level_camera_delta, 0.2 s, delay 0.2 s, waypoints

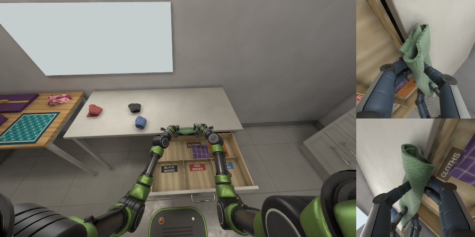R 130 771 549, -31 80 52, 33 60 -73, 7, tips 0 -13 144, 12 11 145, -12 11 145. L -6 770 535, 32 79 52, 34 -61 72, 3, tips 0 14 146, 12 -5 147, -12 -6 147. Base. Head -3 49. Camera 1606, 0 75 66, 100 0 0

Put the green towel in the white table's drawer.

R485495465501501501493t500509497i500495498m500494498 L485495470501501500497t500483493i500512495m500511495 B500500500 E499501
